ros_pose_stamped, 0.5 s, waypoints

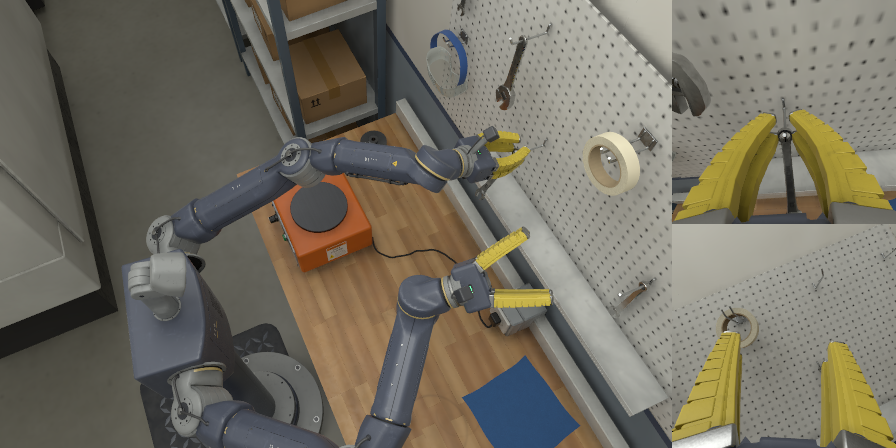R 776 -266 775, 90 -13 41, 10 -86 -50, 99. L 903 43 672, 95 11 -28, 11 -99 0, 15. Camera 365 -589 1739, 7 48 -88, 96 -28 -7
right_pose: {position: {x: 0.7755, y: -0.2656, z: 0.7747}, orientation: {x: -0.509, y: 0.194, z: -0.819, w: 0.180}}
right_gripper: {position: 0.0991}
left_pose: {position: {x: 0.9031, y: 0.0429, z: 0.6717}, orientation: {x: -0.798, y: -0.044, z: -0.600, w: 0.036}}
left_gripper: {position: 0.0155}

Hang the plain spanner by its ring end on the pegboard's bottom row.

right_pose: {position: {x: 0.7755, y: -0.2655, z: 0.7748}, orientation: {x: -0.509, y: 0.194, z: -0.819, w: 0.180}}
right_gripper: {position: 0.0988}
left_pose: {position: {x: 0.9092, y: 0.0436, z: 0.6626}, orientation: {x: -0.798, y: -0.044, z: -0.600, w: 0.035}}
left_gripper: {position: 0.0080}
